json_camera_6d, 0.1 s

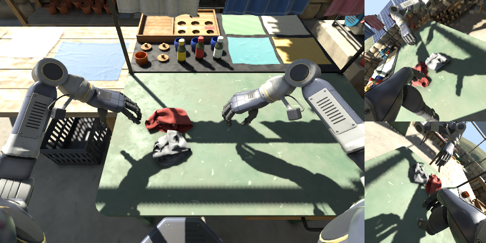R 187 4 617, 0 57 82, -100 -7 5, 30, tips 15 24 124, 21 69 126, 4 70 125, -13 70 121, -27 71 110. L -208 1 612, 4 58 82, -99 10 -2, 96, tips 15 11 123, 21 -103 125, 4 -105 126, -12 -107 121, -27 -102 104. Base. Head 0 55. Camera 1401, 0 -57 -82
{"right": {"position": [0.187, 0.004, 0.617], "rotation": [-0.085, 0.818, -0.569, -0.996, -0.070, 0.048], "gripper": 0.030, "thumb": [0.015, 0.024, 0.124], "index": [0.021, 0.069, 0.126], "middle": [0.004, 0.070, 0.125], "ring": [-0.013, 0.070, 0.121], "little": [-0.027, 0.071, 0.110]}, "left": {"position": [-0.208, 0.001, 0.612], "rotation": [0.097, 0.812, -0.576, -0.994, 0.102, -0.023], "gripper": 0.096, "thumb": [0.015, 0.011, 0.123], "index": [0.021, -0.103, 0.125], "middle": [0.004, -0.105, 0.126], "ring": [-0.012, -0.107, 0.121], "little": [-0.027, -0.102, 0.104]}, "base": [0.000, 0.000, 0.000], "head": [0.000, 0.958]}

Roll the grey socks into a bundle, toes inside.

{"right": {"position": [0.187, 0.004, 0.617], "rotation": [-0.085, 0.818, -0.569, -0.996, -0.070, 0.048], "gripper": 0.031, "thumb": [0.015, 0.024, 0.124], "index": [0.021, 0.069, 0.126], "middle": [0.004, 0.070, 0.125], "ring": [-0.012, 0.069, 0.121], "little": [-0.027, 0.071, 0.110]}, "left": {"position": [-0.195, 0.004, 0.609], "rotation": [0.106, 0.809, -0.578, -0.993, 0.119, -0.014], "gripper": 0.096, "thumb": [0.015, 0.012, 0.123], "index": [0.021, -0.105, 0.125], "middle": [0.004, -0.107, 0.125], "ring": [-0.012, -0.107, 0.121], "little": [-0.028, -0.105, 0.102]}, "base": [0.000, 0.000, 0.000], "head": [0.000, 0.957]}
